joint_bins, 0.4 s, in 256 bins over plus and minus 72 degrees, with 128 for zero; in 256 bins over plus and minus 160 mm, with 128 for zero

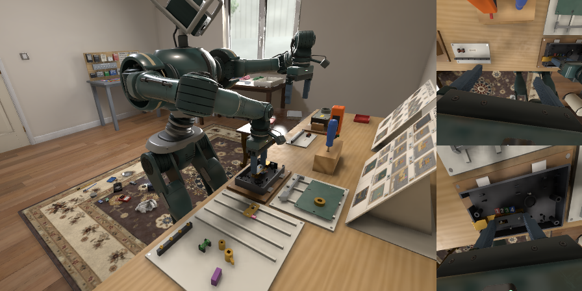R joints 92 15 -111 105 -93 70 -90, 370 -6 39, -1 0 -100, 0 -100 0, 59. L joints 89 55 -68 113 -81 110 -132, 401 237 246, -1 0 -100, -22 -98 0, 110. Torso joints 378. Base. Camera 699 -649 454, -57 71 -42, 79 61 -3

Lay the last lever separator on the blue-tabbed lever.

128 127 128 127 128 129 128 160 128 128 128 128 128 128 128 255 128 128 128 128
